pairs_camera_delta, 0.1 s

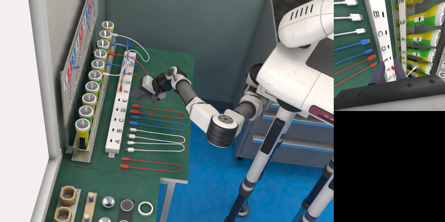R -127 -60 1887, -73 33 60, -67 -47 -57, 26. Base. Camera 2285, 12 -65 -75

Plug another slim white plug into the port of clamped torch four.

position x=+9 y=+24 z=-19 rotation rx=-20.0 ry=+9.4 rz=+13.5 | base forward=+0 left=+0 turn_left=+0.0
